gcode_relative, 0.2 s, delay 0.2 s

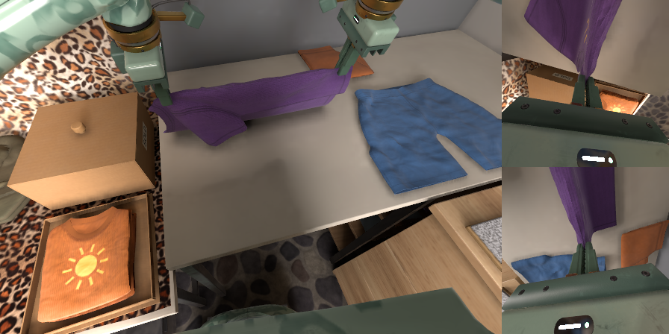R 589 -272 282, 18 3 -98, 98 12 18, 3. L 543 104 281, 17 2 -99, -98 -11 -17, 4. Base. Head -8 56. Camera 169 -10 564, 55 -8 -83, -14 -99 0

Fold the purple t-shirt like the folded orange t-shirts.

T1 G91 G1 X-10.4 Y-1.0 Z-10.3 A0.5 B-2.3 C0.0 S0.5
T2 G91 G1 X-10.3 Y-0.5 Z-10.2 A0.6 B-2.3 C0.0 S3.7
